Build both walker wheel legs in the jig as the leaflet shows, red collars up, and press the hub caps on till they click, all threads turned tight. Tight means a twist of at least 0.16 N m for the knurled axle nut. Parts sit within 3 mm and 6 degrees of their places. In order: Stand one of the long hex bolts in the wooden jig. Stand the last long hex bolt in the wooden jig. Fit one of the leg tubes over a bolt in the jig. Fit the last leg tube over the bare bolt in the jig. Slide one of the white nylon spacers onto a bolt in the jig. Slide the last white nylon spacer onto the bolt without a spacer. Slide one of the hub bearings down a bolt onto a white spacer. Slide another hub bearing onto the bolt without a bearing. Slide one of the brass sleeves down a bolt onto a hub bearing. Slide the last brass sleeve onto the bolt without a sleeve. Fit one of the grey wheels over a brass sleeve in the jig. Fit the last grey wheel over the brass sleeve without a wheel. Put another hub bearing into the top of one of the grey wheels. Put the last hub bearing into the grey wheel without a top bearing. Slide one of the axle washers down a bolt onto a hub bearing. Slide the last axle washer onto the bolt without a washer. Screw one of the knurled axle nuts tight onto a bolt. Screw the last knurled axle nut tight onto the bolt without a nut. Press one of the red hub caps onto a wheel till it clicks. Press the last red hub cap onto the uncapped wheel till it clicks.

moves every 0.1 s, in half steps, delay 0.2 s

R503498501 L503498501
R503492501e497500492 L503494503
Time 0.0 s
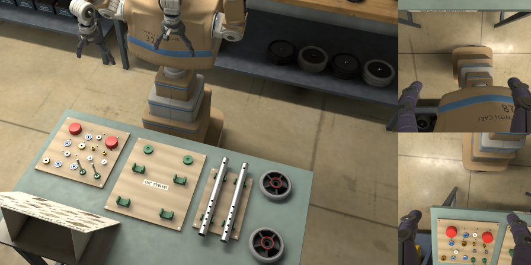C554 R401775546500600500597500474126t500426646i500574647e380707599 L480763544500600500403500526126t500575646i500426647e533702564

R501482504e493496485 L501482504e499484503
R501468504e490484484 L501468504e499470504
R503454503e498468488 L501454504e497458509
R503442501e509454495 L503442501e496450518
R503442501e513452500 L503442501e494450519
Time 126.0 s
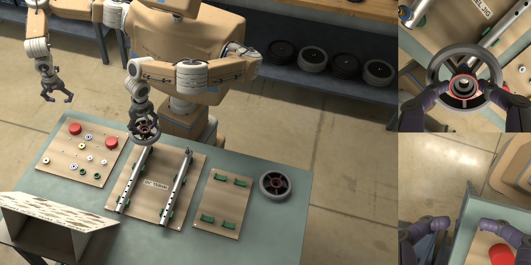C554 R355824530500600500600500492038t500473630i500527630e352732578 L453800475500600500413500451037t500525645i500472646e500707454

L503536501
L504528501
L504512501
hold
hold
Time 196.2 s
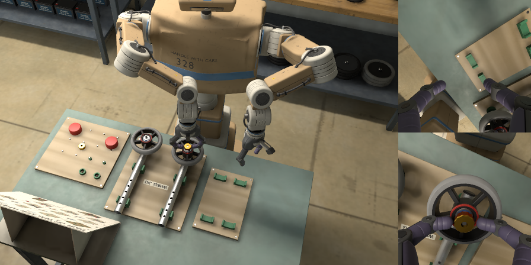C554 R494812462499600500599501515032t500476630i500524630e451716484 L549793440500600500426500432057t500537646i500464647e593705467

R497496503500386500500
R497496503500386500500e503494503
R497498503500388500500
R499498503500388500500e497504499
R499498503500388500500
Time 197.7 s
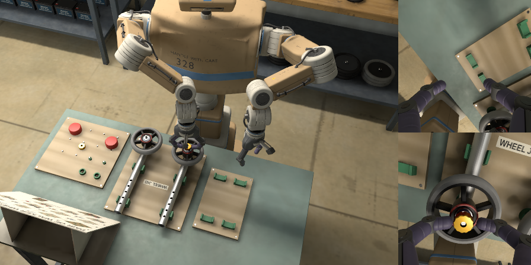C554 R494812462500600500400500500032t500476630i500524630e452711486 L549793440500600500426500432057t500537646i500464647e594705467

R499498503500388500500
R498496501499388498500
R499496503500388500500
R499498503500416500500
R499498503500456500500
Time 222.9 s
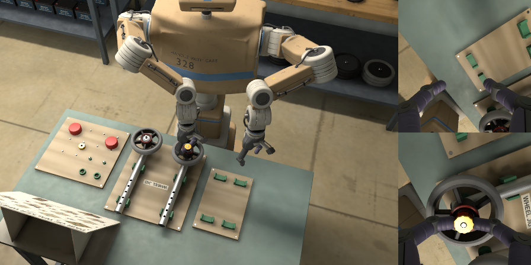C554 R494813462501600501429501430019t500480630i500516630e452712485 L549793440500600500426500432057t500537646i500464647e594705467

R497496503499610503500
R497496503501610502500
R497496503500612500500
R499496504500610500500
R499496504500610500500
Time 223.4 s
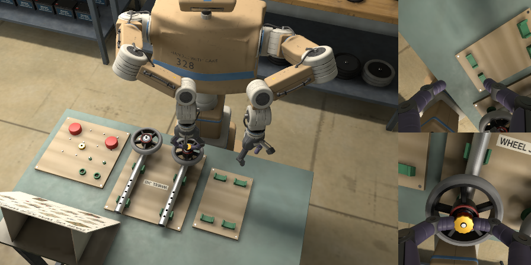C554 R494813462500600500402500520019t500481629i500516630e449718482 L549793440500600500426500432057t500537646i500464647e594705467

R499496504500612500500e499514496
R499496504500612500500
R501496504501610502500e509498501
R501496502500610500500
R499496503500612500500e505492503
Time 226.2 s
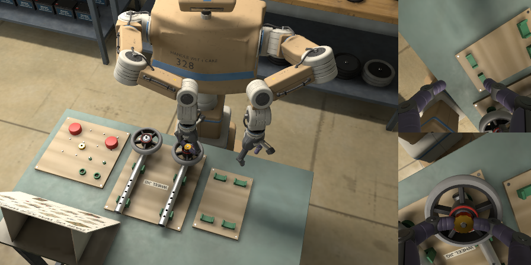C554 R494813462500600501570501428019t500481630i500516630e449723481 L549793440500600500426500432057t500537646i500464647e594705467

R499492503
R499492503500504500500
hold
hold
R499492503500486500500e503488503
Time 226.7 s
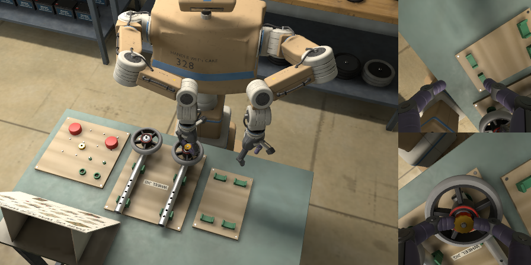C554 R494813462500600500561500420019t500481630i500516630e448724481 L549793440500600500426500432057t500537646i500464647e594705467

R499492503500468500500
R499492503500450500500
R499492503500442500500
R499492503500458500500
hold
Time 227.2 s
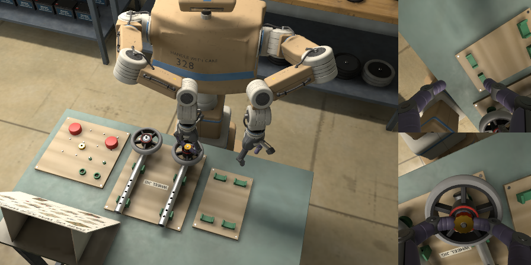C554 R494813462500600500579501439019t500481630i500516630e449722482 L549793440500600500426500432057t500537646i500464647e594705467

hold
hold
hold
R497496503500498500500t500513492i500480487
Rt500505498i500492497
R499496503500496500500t500499500i500501500
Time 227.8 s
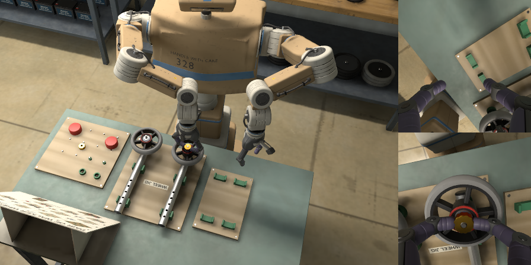C554 R494813462500600501586501449019t500481630i500516630e449721482 L549793440500600500426500432057t500537646i500464647e594705467

R499490503t500497500i500503500
R495464504497490499500t500495499i500504499
R485440505497484499500t500491501i500509499
R447448512500476500500t500494500
R411474517503474501500t500498500i500506500e419468510
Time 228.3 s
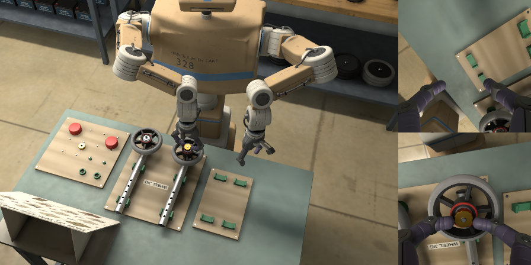C554 R494809462500600500589500455027t500477630i500520631e449719482 L549793440500600500426500432057t500537646i500464647e594705467

R386494519502472499500i500502500
R382500521500472500500
R385502522501474502500
R384502520501474502500
R382502521503474501500e403496539
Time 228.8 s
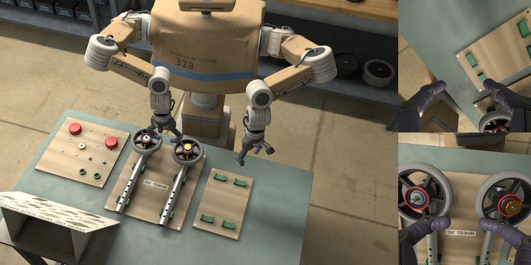C554 R470804466501600499597499477037t500473630i500527631e427711486 L549793440500600500426500432057t500537646i500464647e593705467

R384502520503472501500e412494545
R384502520501472502500e415500550
R386504519500474500500e419506555
R384512520500474500500e424512557
R386522519501472502500e428520556
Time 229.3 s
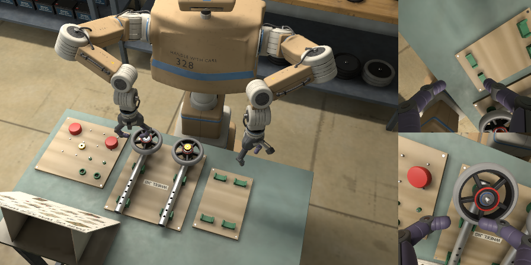C554 R440805470500600500600500500037t500473630i500527631e403710497 L549793440500600500426500432057t500537646i500464647e594705467

R393532519499472503500e434544550
R394542519499472503500
R396546518501474502500e448552547
R396548518501474502500e455552547
R400546517499474503500e462550544
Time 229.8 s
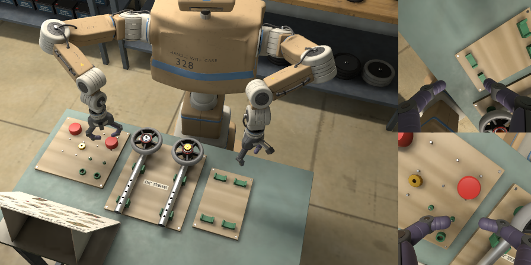C554 R412814475501600500597499524037t500473630i500527631e384718512 L549793440500600500426500432057t500537646i500464647e594705467

R404544516499474503500e472544537
R418538515499478503500e482536527
R441528512499484503500e486530522
R470512506499490503500e494520508
R489502504
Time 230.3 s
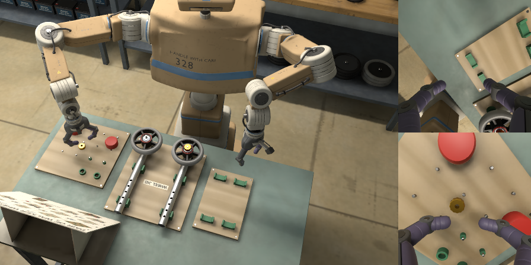C554 R388826478501600501590499544037t500473630i500527631e374730523 L549793440500600500426500432057t500537646i500464647e594705467

hold
hold
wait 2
R504498501
R506498500
R506498500
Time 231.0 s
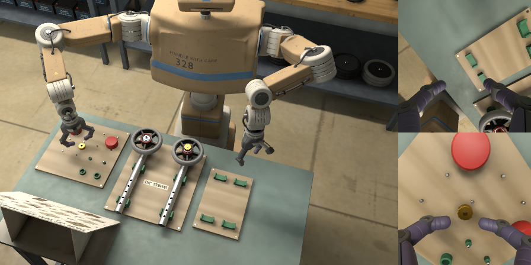C554 R385827479500600500588500547037t500473630i500527631e373732525 L549793440500600500426500432057t500537646i500464647e594705467

hold
hold
R503514501
R503532501
R503540501
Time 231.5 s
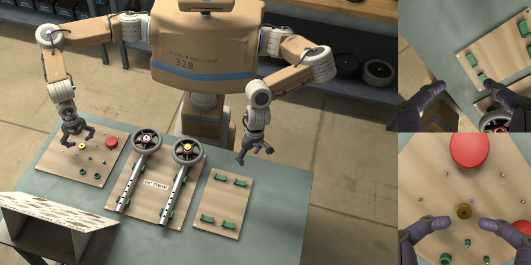C554 R385827479500600500588500547037t500473630i500527631e373733525 L549793440500600500426500432057t500537646i500464647e594705467

R503532501
R501516504
hold
hold
R503496501
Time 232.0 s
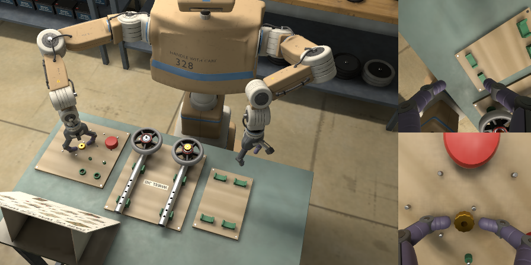C554 R385836479500600501588500547037t500473630i500527631e374736523 L549793440500600500426500432057t500537646i500464647e594705467

Rt500505500i500495500
hold
Ri500495500
Rt500503500i500495500
R503496501i500495500
Rt500502500i500495500
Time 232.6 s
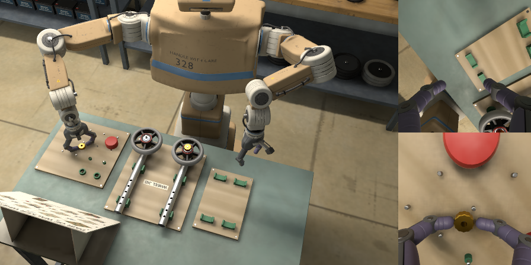C554 R386836479500600500588500547028t500478630i500522631e374736523 L549793440500600500426500432057t500537646i500464647e594705467

Rt500498500i500499500
Rt500505497i500489495
Rt500512493i500480488
Rt500518489i500474482
R503492501500498500500i500476484
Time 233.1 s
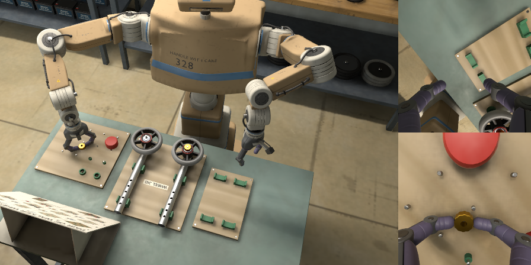C554 R386835479500600500588500547024t500478630i500518631e374736523 L549793440500600500426500432057t500537646i500464647e594705467

R503470501500490500500t500519490i500474483
R507446502500478500500
R522436501500468500500
R542438500500462500500i500473482
R563448500500462500500
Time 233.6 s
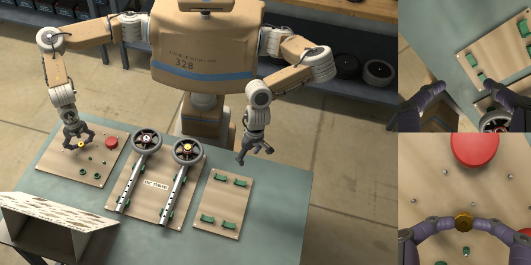C554 R386831478500600500585500553021t500480630i500518630e374734524 L549793440500600500426500432057t500537646i500464647e594705467

R578454499500460500500
R584458499502460499500
R583458497502460499500
R582458498500462500500e528466459
R582460500500462500500e538454456
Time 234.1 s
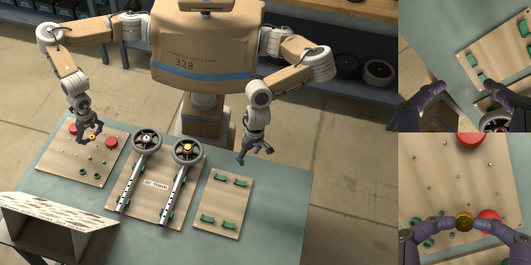C554 R401818478500600500562500579021t500481630i500518631e376728520 L549793440500600500426500432057t500537646i500464647e594705467

R584460499500462500500e542456454
R584464499502462499500e545466453
R586470498501460497500e547474452
R586478498501460497500e553478450
R590486499499460498500
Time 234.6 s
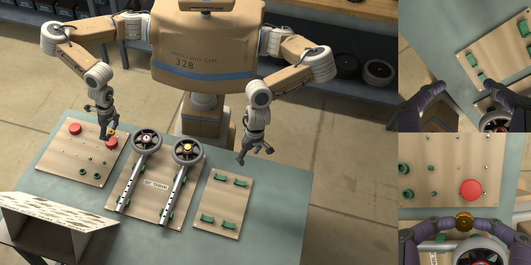C554 R422808477499600500532501595021t500481630i500518631e385718509 L549793440500600500426500432057t500537646i500464647e593705467

R590494499500462500500
R590498499500462500500
R588498498499462498500
R578500499499466498500
R561500500499474498500
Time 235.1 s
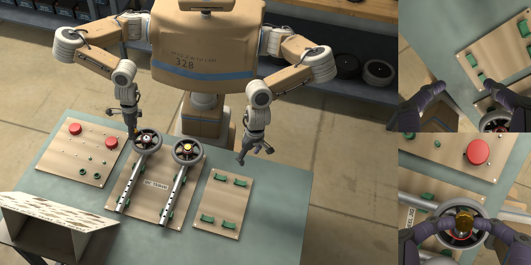C554 R445806476499600500497500600021t500481630i500518631e401714496 L549793440500600500426500432057t500537646i500464647e593705467

R536498501500486500500
R513498502500494500500
hold
R497498503499500498500
R499496503
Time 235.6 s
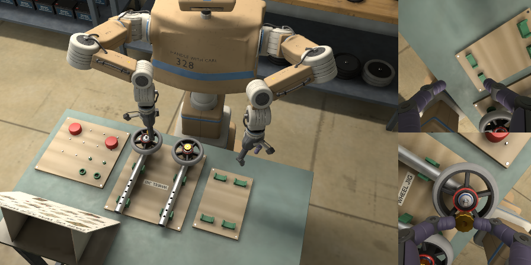C554 R458806476499600500478500597021t500481630i500518631e412714490 L549793440500600500426500432057t500537646i500464647e593705467

R497498503
R485500501
R474506498
R474508498
R483510499e491506503
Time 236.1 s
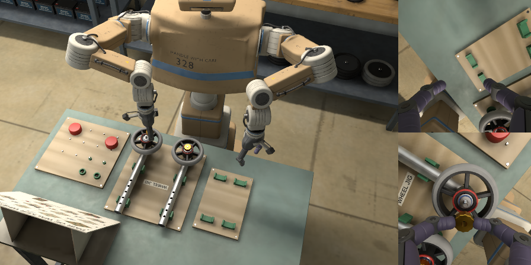C554 R457806476500600500478500597021t500481630i500518631e410714491 L549793440500600500426500432057t500537646i500464647e594705467

R492512503e500504500
R499512503
R501512502
R501512502500502500500
R501508502500508500500
